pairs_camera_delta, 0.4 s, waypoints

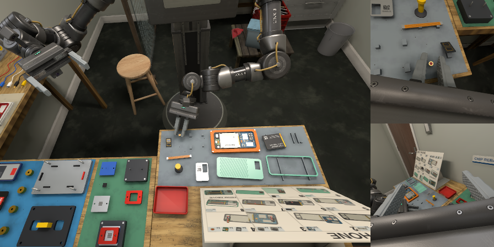R -321 -125 487, 79 53 -30, -61 69 -40, 110. L -23 39 741, -22 96 17, -94 -26 23, 20. Camera 675, -6 -52 -85

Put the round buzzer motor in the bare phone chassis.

R: position x=+0 y=+0 z=+0 rotation rx=+0.0 ry=+0.1 rz=+0.1 | L: position x=+0 y=+1 z=+2 rotation rx=+0.0 ry=+0.0 rz=+0.1 grip=-4
